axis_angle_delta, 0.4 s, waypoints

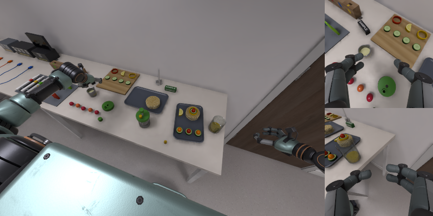R 548 -332 117, 63 53 -57, 64 -77 0, 29, tips 0 -24 130, 12 22 131, -12 22 131. L 528 633 158, 50 36 -79, 58 -82 0, 69, tips 0 43 145, 12 -43 147, -12 -43 147. Base. Head 20 53. Camera 122 26 684, 57 21 -80, 34 -94 0

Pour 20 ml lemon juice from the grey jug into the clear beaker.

right position: 0.0 0.0 0.0; rotation: 0.68 -0.57 0.45 0.1; gripper: 2.9; thumb: 0.0 0.0 0.0; index: 0.0 0.0 0.0; middle: 0.0 0.0 0.0
left position: -1.9 5.3 -5.8; rotation: -0.69 -0.16 0.70 0.7; gripper: 7.0; thumb: 0.0 0.0 0.0; index: 0.0 0.0 0.0; middle: 0.0 0.0 0.0
base: 0.0 0.0 0.0
head: 0.1 0.0
